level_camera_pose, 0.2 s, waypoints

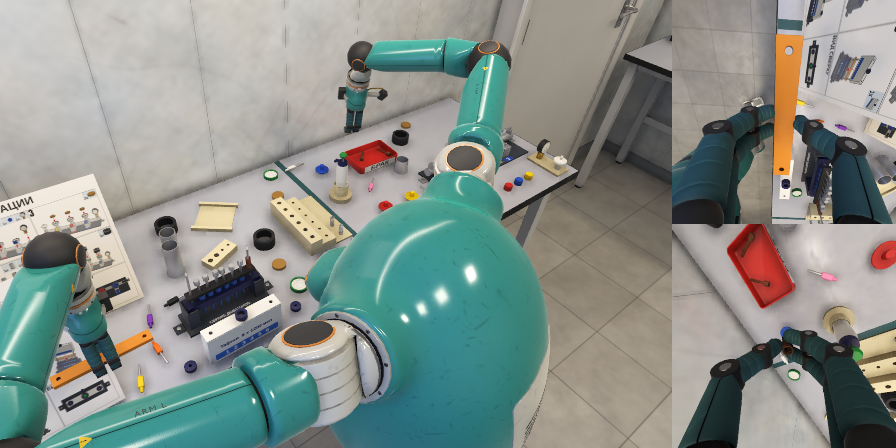R 71 729 1213, -6 96 27, 11 27 -96, 1, tips 0 -10 145, 12 8 147, -12 9 146. L -355 730 456, 0 100 0, -60 0 80, 17, tips 0 18 145, 12 -16 146, -12 -16 146. Base. Camera 924, 3 67 74, 100 -4 0
R518682553494596527511527404001t500500500i500500500m500500500 L411682364500600500440500580017t500500500i500500500m500500500 B500500500

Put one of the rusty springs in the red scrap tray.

R524689563494596529510529405000t500502499i500498499m500498500 L411682364500600499440500580002t500486494i500512495m500512496
